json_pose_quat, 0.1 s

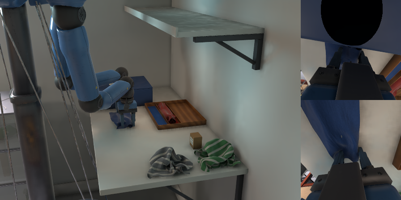R 343 94 15, 0 0 -100, 100 -8 0, 47. L 359 282 14, 0 0 -100, 100 -8 0, 52. Base. Camera 14 -1373 709, 28 89 -35, 95 -30 -1
{"right": {"position": [0.343, 0.094, 0.015], "rotation": [0.001, 0.734, 0.679, 0.002], "gripper": 0.047}, "left": {"position": [0.359, 0.282, 0.014], "rotation": [0.000, -0.735, -0.678, 0.001], "gripper": 0.052}, "base": [0.000, 0.000, 0.000]}

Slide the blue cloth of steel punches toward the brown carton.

{"right": {"position": [0.343, 0.094, 0.014], "rotation": [0.002, 0.734, 0.679, 0.003]}, "left": {"rotation": [-0.001, -0.735, -0.678, 0.000], "gripper": 0.051}}
